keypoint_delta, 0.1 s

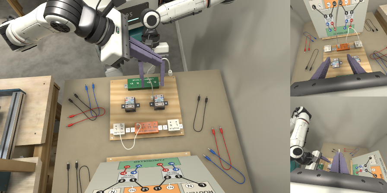R 23 436 305, 70 71 5, 8 0 -100, 2. L 17 696 368, 4 84 -55, -100 0 -7, 70. Base. Camera 930, -2 91 40, 100 2 0

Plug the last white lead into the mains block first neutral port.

R500500500500500496500500505 L499498489531502504471502500 B500500500
